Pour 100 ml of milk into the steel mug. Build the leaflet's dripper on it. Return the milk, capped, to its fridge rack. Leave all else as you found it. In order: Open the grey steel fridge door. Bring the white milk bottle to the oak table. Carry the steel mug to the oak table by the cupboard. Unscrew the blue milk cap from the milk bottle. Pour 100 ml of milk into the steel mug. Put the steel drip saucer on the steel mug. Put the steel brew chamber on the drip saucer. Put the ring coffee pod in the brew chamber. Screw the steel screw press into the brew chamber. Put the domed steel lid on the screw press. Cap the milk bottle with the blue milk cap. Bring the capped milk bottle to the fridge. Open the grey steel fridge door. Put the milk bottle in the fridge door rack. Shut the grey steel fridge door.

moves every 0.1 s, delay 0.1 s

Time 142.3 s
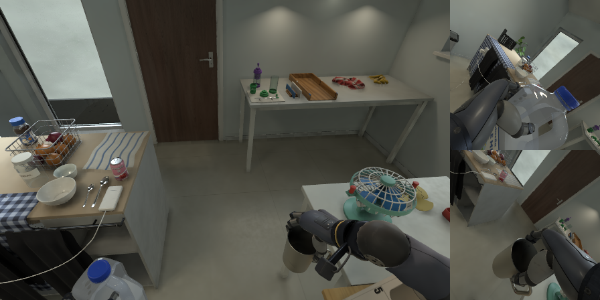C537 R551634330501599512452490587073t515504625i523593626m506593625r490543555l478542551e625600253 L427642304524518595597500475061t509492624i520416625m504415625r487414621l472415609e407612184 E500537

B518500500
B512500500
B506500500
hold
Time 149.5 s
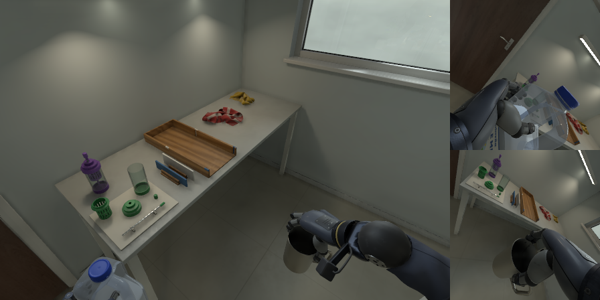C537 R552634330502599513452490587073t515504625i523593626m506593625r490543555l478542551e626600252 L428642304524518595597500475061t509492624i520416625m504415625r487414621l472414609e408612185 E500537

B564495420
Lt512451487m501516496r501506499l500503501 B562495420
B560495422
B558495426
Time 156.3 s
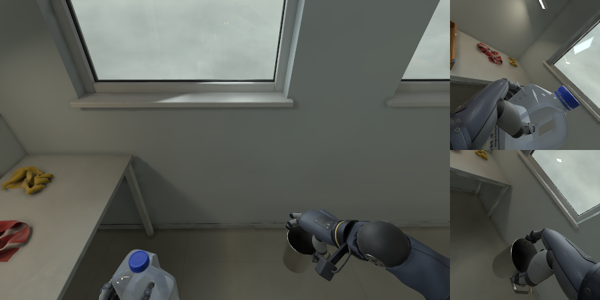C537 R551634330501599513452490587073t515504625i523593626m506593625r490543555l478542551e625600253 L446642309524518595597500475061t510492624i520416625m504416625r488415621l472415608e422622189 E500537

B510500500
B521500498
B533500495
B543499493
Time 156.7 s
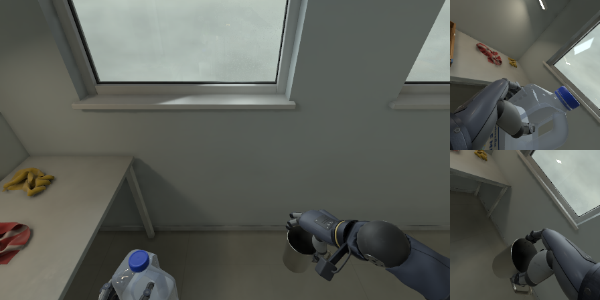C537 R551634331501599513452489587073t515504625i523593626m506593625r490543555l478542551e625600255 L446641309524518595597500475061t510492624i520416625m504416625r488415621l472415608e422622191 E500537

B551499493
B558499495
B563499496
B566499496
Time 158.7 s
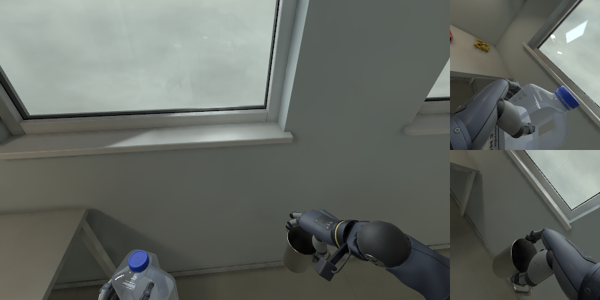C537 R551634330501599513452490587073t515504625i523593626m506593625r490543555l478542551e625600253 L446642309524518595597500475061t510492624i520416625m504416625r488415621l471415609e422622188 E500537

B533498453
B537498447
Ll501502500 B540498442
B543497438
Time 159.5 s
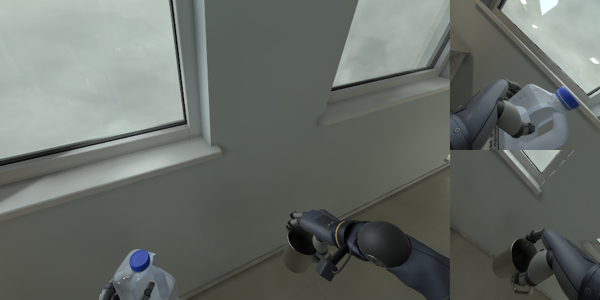C537 R552634330502599513452490587073t515504625i523593626m506593625r490543555l478542551e626600253 L447642309524518595597500475061t509492624i520416625m504416625r488415621l472414609e422622189 E500537

B555496421
B556495418
B557495416
B558495416
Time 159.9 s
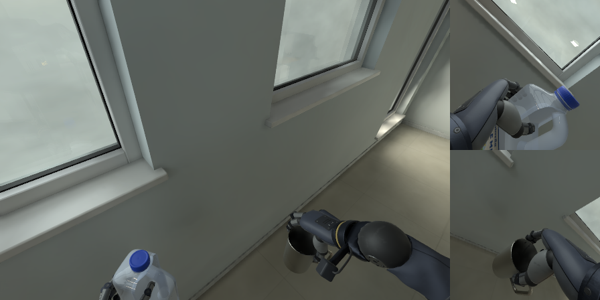C537 R552634330502599513452490587073t515504625i523593626m506593625r490543555l478542551e626600253 L447642309524518595597500475061t509492624i520416625m504416625r488415621l472415609e423622189 E500537

B558495417
B558495416
B557495417
B556495418
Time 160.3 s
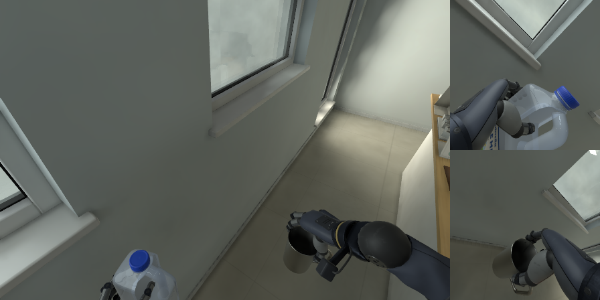C537 R552634329501599513452490587073t515504625i523593626m506593625r490543555l478542551e626600252 L447642309524518595597500475061t509492624i520416625m504416625r488415621l472414609e423622189 E500537

B555495420
R502499498 B554495423
B551496426
B549496430
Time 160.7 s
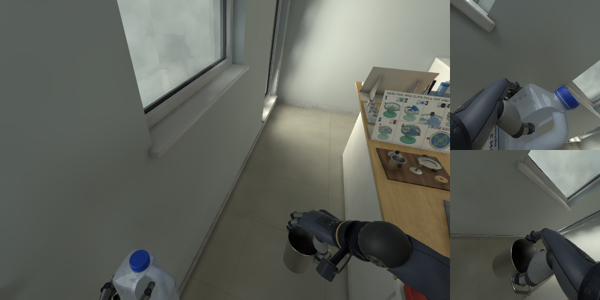C537 R552634329501599513452490587073t515504625i523593626m506593625r490543555l478542551e626600252 L447642309524518595597500475061t509492624i520416625m504416625r488415621l472415609e422622189 E500537

B546496434
B544497439
B540497445
B537497449
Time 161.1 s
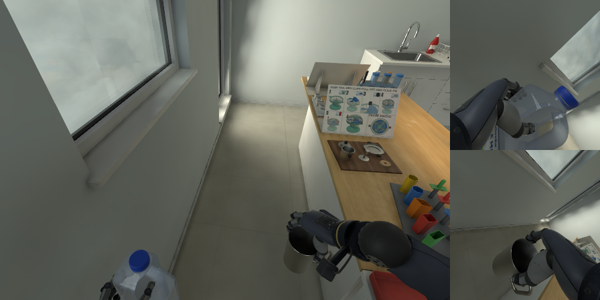C537 R552634329501599513452490587073t515504625i523593626m506593625r490543555l478542551e626600252 L447642309524518595597500475061t509492624i520416625m504416625r488415621l472415609e422622189 E500537

R500499498 L500497497 B533498455
B529498463
B524498468
R500498498 B520499475
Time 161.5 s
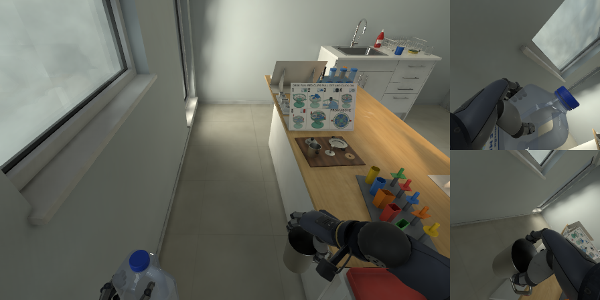C537 R551634329501599512452490587073t515504625i523593626m506593625r490543555l478542551e625600252 L447642309524518595597500475061t510492624i520416625m504416625r488415621l472415609e422622188 E500537

B516499482
B511499487
R499499498 L499497497 B507499491
L499497497
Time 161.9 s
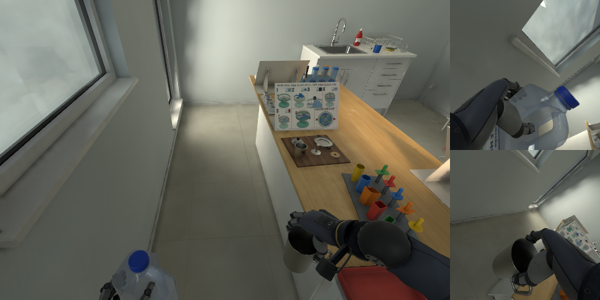C537 R551634330501599512452490587073t515504625i523593626m506593625r490543555l478542551e625600252 L446642309524518595597500475061t510492624i520416625m504416625r488415621l472415609e422622188 E500537

B506499498
B515499498
B527499500
B537500506
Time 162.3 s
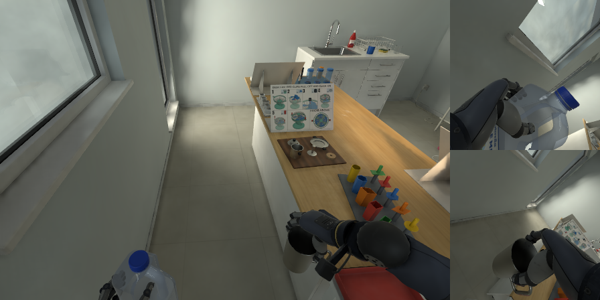C537 R551634331501599513452489587073t515504625i523593626m506593625r490543555l478542551e625600255 L446641310524518595597500475061t510492624i520416625m504416625r488415621l472415609e422622191 E500537

B545500509
B553500508
B560501507
B564501507
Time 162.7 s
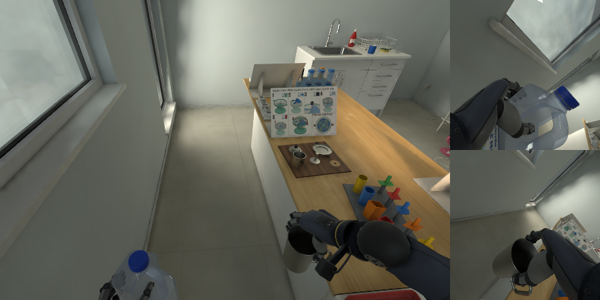C537 R551634330501599513452490587073t515504625i523593626m506593625r490543555l478542551e625600253 L446642309524518595597500475061t510492624i520416625m504416625r488415621l472415609e422622189 E500537

B567502506
B568502504
B568502503
B565502500
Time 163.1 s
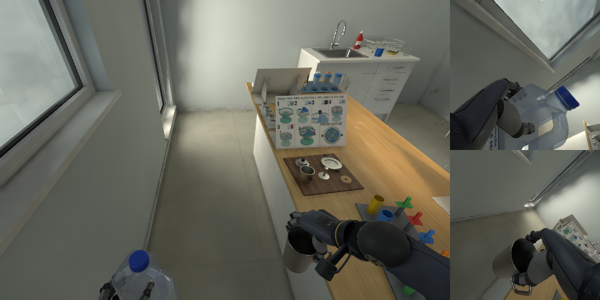C537 R551634330501599512452490587073t515504625i523593626m506593625r490543555l478542551e625600252 L446642309524518595597500475061t510492624i520416625m504416625r488415621l472415609e422622188 E500537

B561502500
R500498497 B556502498
B549502497
B540501496
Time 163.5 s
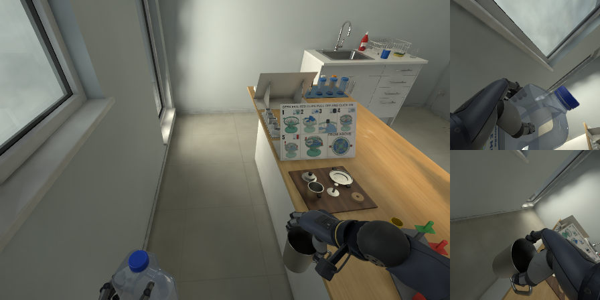C537 R551634330501599512452490587073t515504625i523593626m506593625r490543555l478542551e625600252 L446642309524518595597500475061t510492624i520416625m504416625r488415621l472415609e422622188 E500537

B530501496
B520501497
B509501498
hold
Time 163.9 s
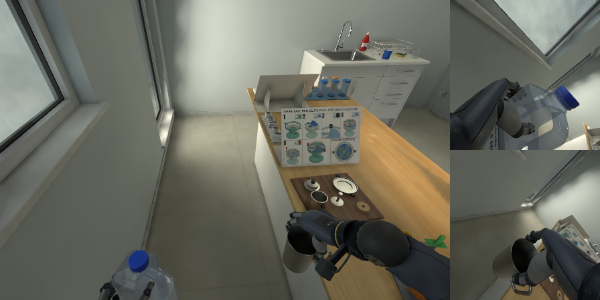C538 R551634329501599512452490587073t515504625i523593626m506593625r490543555l478542551e625600252 L446642308524518595597500475061t510492624i520416625m504416625r488415621l472415609e422622188 E500537

hold
hold
hold
hold
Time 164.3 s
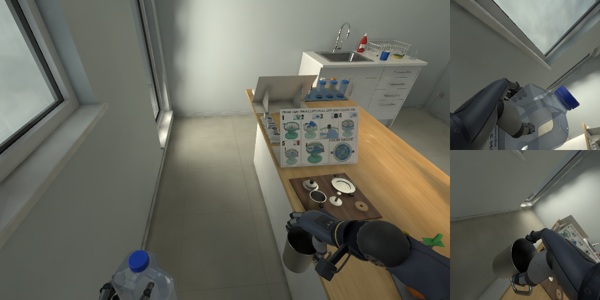C537 R551634330501599513452490587073t515504625i523593626m506593625r490543555l478542551e625600253 L446642309524518595597500475061t510492624i520416625m504416625r488415621l472415609e422622189 E500537

B501500500
B506500501
B513500502
B522500503
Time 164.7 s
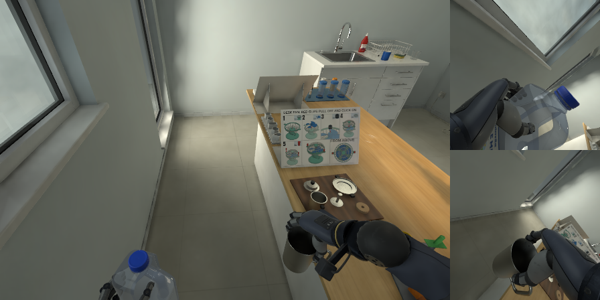C537 R551634330501599513452489587073t515504625i523593626m506593625r490543555l478542551e625600255 L446642309524518595597500475061t510492624i520416625m504416625r488415621l472415609e422622190 E500537

B530500503
B537500503
B543500505
B550500507
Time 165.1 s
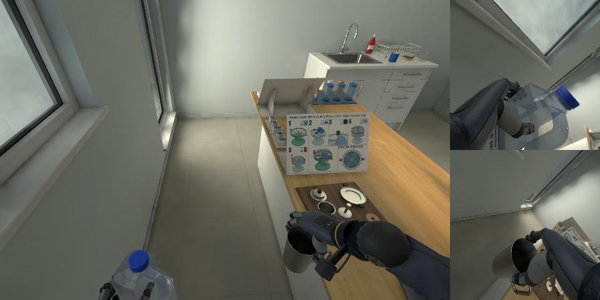C537 R551634330501599513452490587073t515504625i523593626m506593625r490543555l478542551e625600253 L446642309524518595597500475061t510492624i520416625m504416625r488415621l472415609e422622189 E500537

B556500508
B561500510
B564500512
B568501512
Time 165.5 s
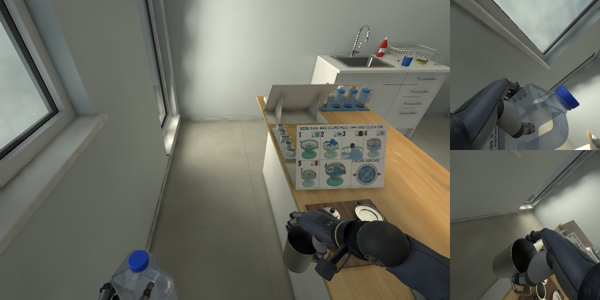C537 R551634330501599513452490587073t515504625i523593626m506593625r490543555l478542551e625600253 L446642309524518595597500475061t510492624i520416625m504416625r488415621l472415609e422622189 E500537

B570501513
B572501512
B572501511
B572501512
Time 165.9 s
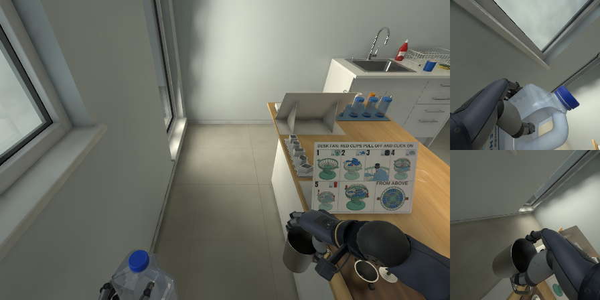C537 R551634330501599513452490587073t515504625i523593626m506593625r490543555l478542551e625600253 L446642309524518595597500475061t510492624i520416625m504416625r488415621l472415609e422622189 E500537

B570501512
B568501511
B565500510
B561500510
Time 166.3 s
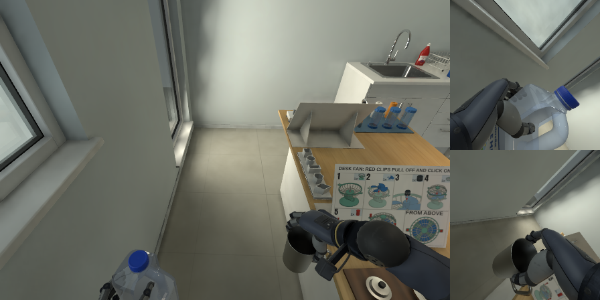C537 R551634330501599512452490587073t515504625i523593626m506593625r490543555l478542551e625600253 L446642309524518595597500475061t510492624i520416625m504416625r488415621l472415609e422622188 E500537

Lt511451487m503516497r499506500 B555500510
B550500510
B544500508
B537500507
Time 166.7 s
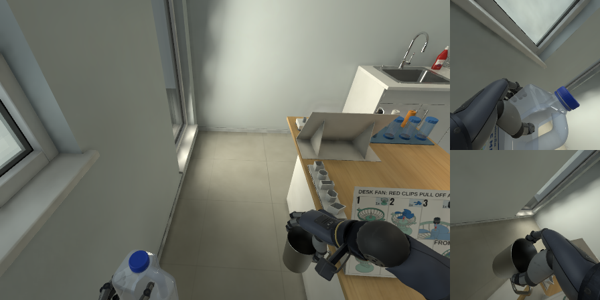C537 R551634330501599512452490587073t515504625i523593626m506593625r490543555l478542551e625600252 L446642309524518595597500475061t509492624i520416625m505415625r487415621l472414609e422622188 E500537

B530500506
B522500504
B514500503
hold
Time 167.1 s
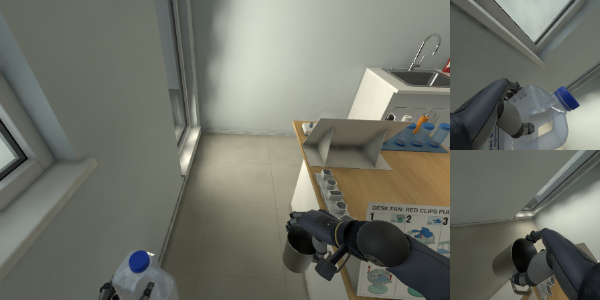C537 R551634329501599512452490587073t515504625i523593626m506593625r490543555l478542551e625600252 L446642309524518595597500475061t509492624i520416625m505415625r487414621l472414609e422622188 E500537

B501500497
B500500489
B500500479
Lt513451487m501516497l500503501 B500500469
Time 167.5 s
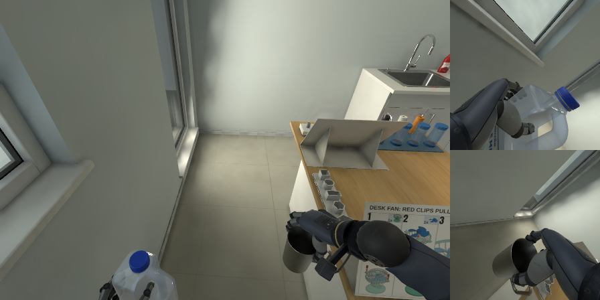C537 R551634330502599513452490587073t515504625i523593626m506593625r490543555l478542551e625600254 L446642309524518595597500475061t509492624i520416625m505415625r487414621l472414608e422622189 E500537

R502500500 B500500460
B500500452
L502497498t513451487l500502500 B500500444
B500500438
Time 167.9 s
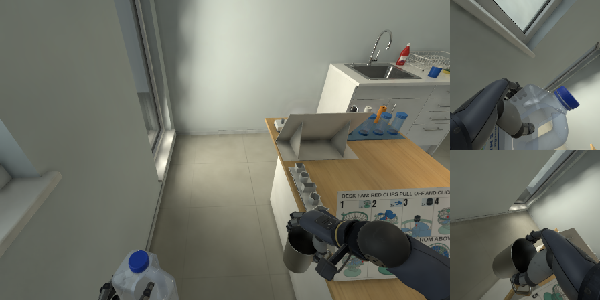C537 R551634330501599513452490587073t515504625i523593626m506593625r490543555l478542551e625600253 L446642309524518595597500475061t509492624i520416625m505415625r487414621l472414609e422622189 E500537

R501499498 B500500432
B500500427
B500500423
B500500420
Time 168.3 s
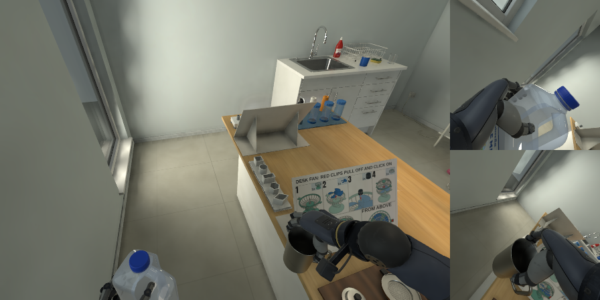C537 R551634330501599513452490587073t515504625i523593626m506593625r490543555l478542551e626600253 L447642309524518595597500475061t509492624i520416625m505415625r487415621l471414609e422622189 E500537

R501499498 B500500418
B500500417
L501498499 B500500418
B500500419
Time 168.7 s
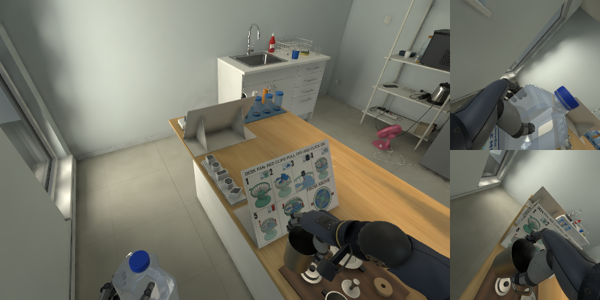C537 R551634330501599513452490587073t515504625i523593626m506593625r490543555l478542551e625600253 L447642309524518595597500475061t509492624i520416625m505415625r487415621l471414609e422622189 E500537

B500500421
L500497498 B500500425
B500500429
B500500435
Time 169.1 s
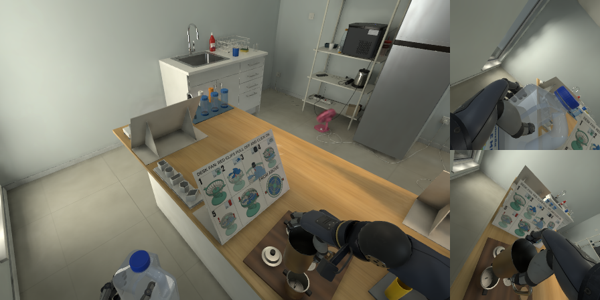C537 R551634330501599513452490587073t515504625i523593626m506593625r490543555l478542551e625600253 L447642309524518595597500475061t509492624i520416625m505415625r487415621l471414609e422622189 E500537

B500500441
B500500449
B500500456
R499499499 L499498498 B500500465
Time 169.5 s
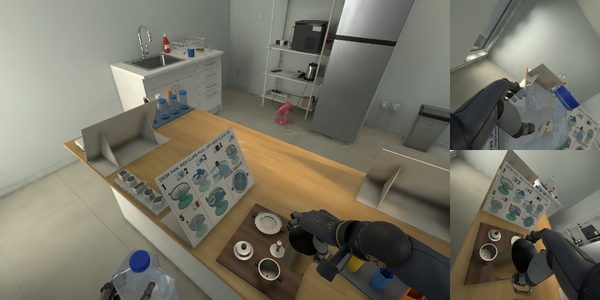C537 R551634330501599513452490587073t515504625i523593626m506593625r490543555l478542551e625600253 L447642309524518595597500475061t509492624i520416625m505415625r487415621l471414609e422622189 E500537

B500500473
R499499500 B500500483
R499499500 L499497499m501516497r501506499l501503500 B500500492
B499500495
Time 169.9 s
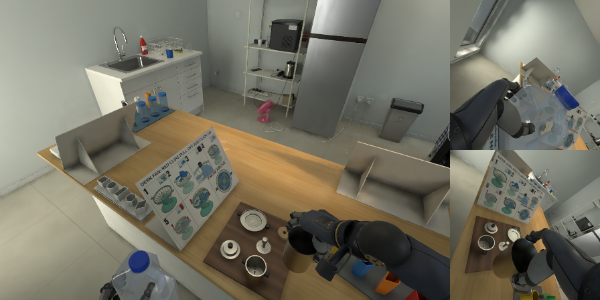C537 R551634330501599513452490587073t515504625i523593626m506593625r490543555l478542551e625600253 L446642309524518595597500475061t509492624i520416625m504415625r487415621l472415608e422622189 E500537

B498500489
B496500478
Ll501504501 B494500467
R502499497 B492500458
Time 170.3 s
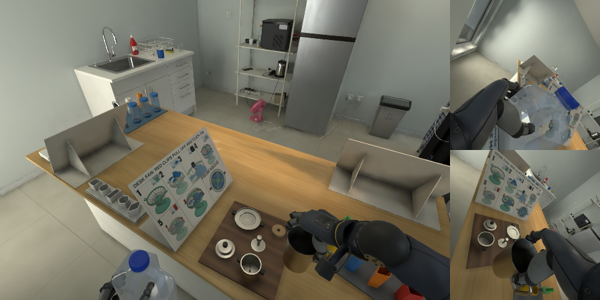C537 R551634330502599512452490587073t515504625i523593626m506593625r490543555l478542551e625600253 L446642309524518595597500475061t509492624i520416625m504415625r487415621l472415608e422622188 E500537

L502497498 B491500449
B490501441
R501499499 Lt513451487l500503500 B488501434
B487501430
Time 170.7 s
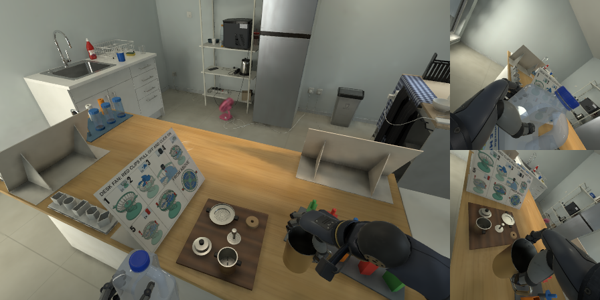C537 R551634330501599513452490587073t515504625i523593626m506593625r490543555l478542551e625600253 L447642309524518595597500475061t510492624i520416625m504415625r487415621l472415609e422622189 E500537

B486501426
B485501421
R501499498 Ll501504501 B485501419
B485501419
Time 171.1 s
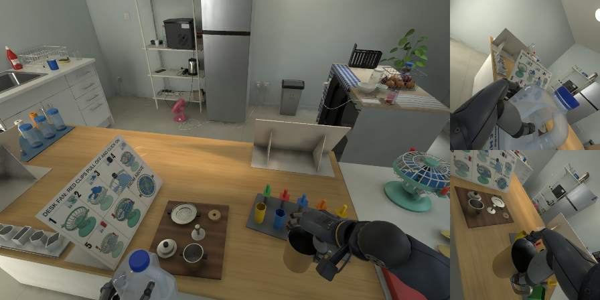C537 R551634330501599513452490587073t515504625i523593626m506593625r490543555l478542551e625600253 L446642309524518595597500475061t510492624i520416625m504415625r487415621l472415608e422622189 E500537

B485501419
L500498499 B485501421
B486501424
Rt503528498 Ll501502500 B487501429
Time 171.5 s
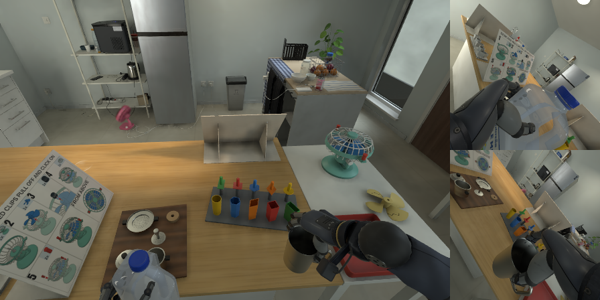C537 R552634330501599513452490587073t515504625i523593626m506593625r490543555l478542551e625600253 L447642309524518595597500475061t510492624i520416625m504416625r487415621l472415609e422622189 E500537

B488501435
R499499499 B490501442
B491501450
B492501458
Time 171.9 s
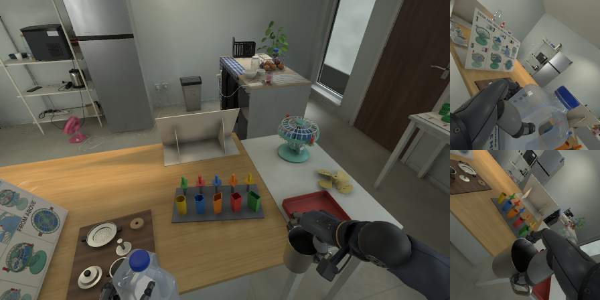C537 R551634330501599513452490587074t516504625i523593626m506593625r490543555l478542551e625600253 L447642309524518595597500475061t510492624i520416625m504416625r487415621l472415608e422622189 E500537

Rt501529497i499486501 B494501468
R499499500 L499497498 B496500477
B498500488
L499498499
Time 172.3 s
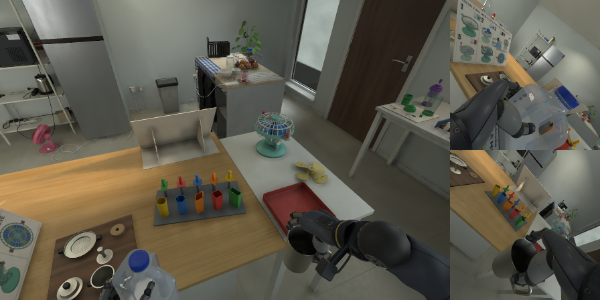C537 R551634330501599513452490587073t516504625i524593626m506593625r490543555l478542551e625600253 L446642309524518595597500475061t510492624i520416625m504416625r487415621l472415608e422622189 E500537

hold
hold
hold
hold
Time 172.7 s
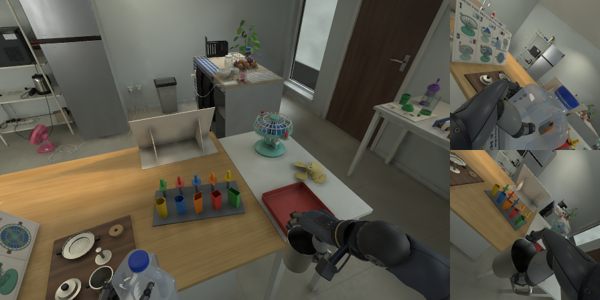C537 R551634330501599513452490587073t516505625i524593626m506593625r490543555l478542551e625600253 L446642309524518595597500475061t510492624i520416625m504416625r487415621l472415608e422622189 E500537

E507503
E529514
E557528
E578539
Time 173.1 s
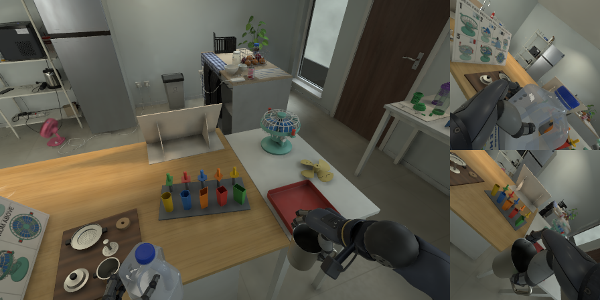C540 R561633325503599512460490591073t516505625i524593626m506593625r490543555l478542551e627599241 L454641314533518592594500466061t510492624i520416625m504416625r487415621l472415608e418621197 E506540

E578539
E557528
Lt511451487l500503501
Rt500528498
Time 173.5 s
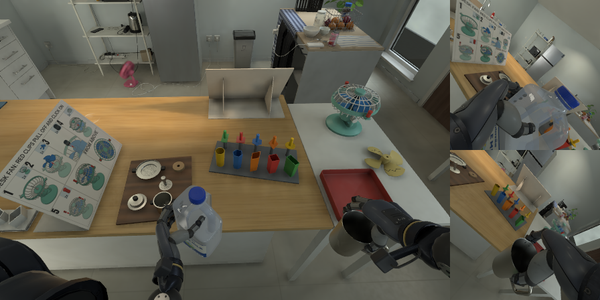C548 R584631307506599511486490598073t516505625i524593626m506593625r490543555l478542551e625597208 L478638325557518580581500442061t510492624i520416625m504416625r487415621l472415608e412619222 E521548

hold
hold
hold
hold
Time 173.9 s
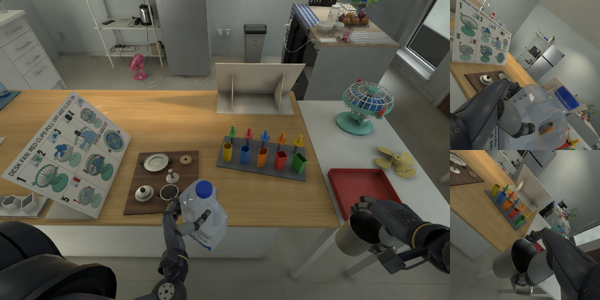C548 R585631305506599511488490599074t514504625i524593626m506593625r490543555l478542551e625597206 L480638325558518579581500441061t509492624i520416625m504416625r487415621l472415609e412619223 E522548

R483503511500501500500 L484496498500498499500
R466506523 L468494497500496499500
R456506530500501500500t503529497 L459493497499495499500l501501500
R456507530500502499500 L458494498499495499500
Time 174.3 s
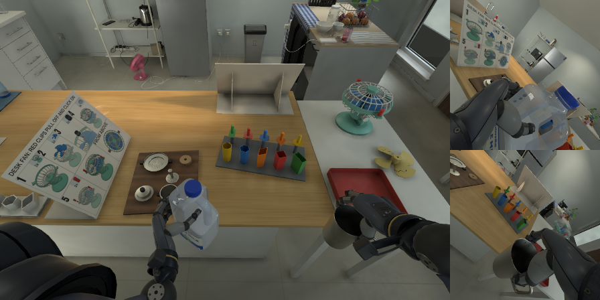C548 R573633314506599511489490599073t514504625i524593626m507593625r490543555l478542551e616608219 L469637325555518582583500444061t509492624i520416625m504415625r487415621l472415609e405613221 E522548

R457507528 L460493497500495499500
R459507527500502500500 L462493496500495500500
R460507527 L463492496500495500500
R460507528500501500500 L463492497500495499500
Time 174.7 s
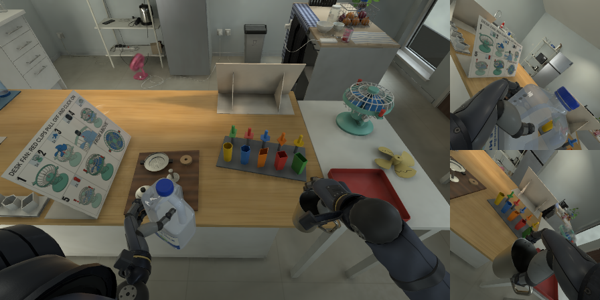C548 R555637326507599510492491599073t515504625i524593626m507593625r490543555l478542551e602618237 L452635324549518585587500450061t509492624i520416625m504415625r487414621l472414609e397604219 E522548

R459507528501501500500 L462493497500495499500e481476498
R458507528501502500500 L464494497499495499500
R458507528 L477495497
R460506527500501500500e465499531
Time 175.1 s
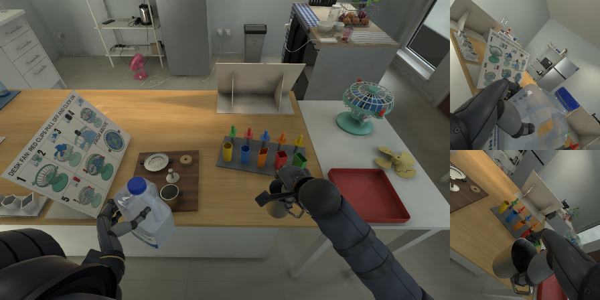C548 R538640338507599510494491599073t515504625i524593626m507593625r490543555l478542551e586621252 L438633323544519588589500455061t508492624i520416625m504415625r488414621l472414608e391595217 E522548

R461507527500502500500e465496529
R461507528e463495528 Lt514451487r500507500
R459507528501501500500e464492527 L501498499
R458507528501501500500e472483531
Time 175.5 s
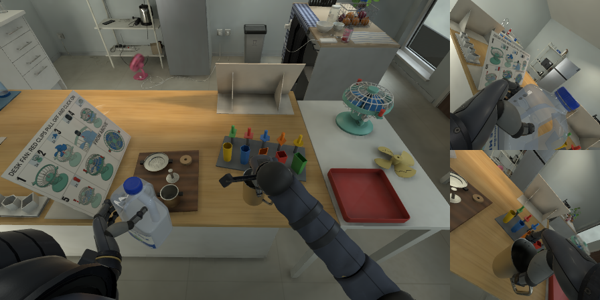C548 R520643351508599509496491600073t515504625i524593626m507593625r490543555l478542551e570619264 L438633323544519588590500456061t509492624i520416625m504415625r487415621l472414609e390595217 E522548

R458507528501502500500e478473536
R462509527e479469536
R470516521500502501500e480473528
R479523515e483479520
